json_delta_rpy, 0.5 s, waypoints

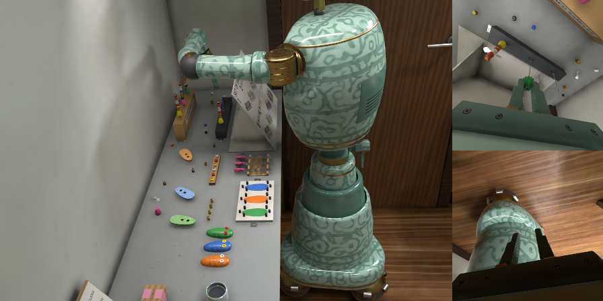R 53 -325 470, -23 30 -93, -80 -60 1, 30. L 514 101 995, -17 -20 -97, 81 -59 -2, 16. Base. Camera -776 1351 1866, 59 -58 -56, -75 -66 -11

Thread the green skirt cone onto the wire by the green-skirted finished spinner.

{"right": {"position": {"x": -0.1, "y": 0.1, "z": 0.1}}, "left": {"position": {"x": 52.4, "y": -81.9, "z": -9.1}, "rotation": {"roll": -0.1, "pitch": -0.8, "yaw": 10.6}, "grip": 0.00}, "base": {"forward": 0.2, "left": -0.1, "turn_left": 0.0}}
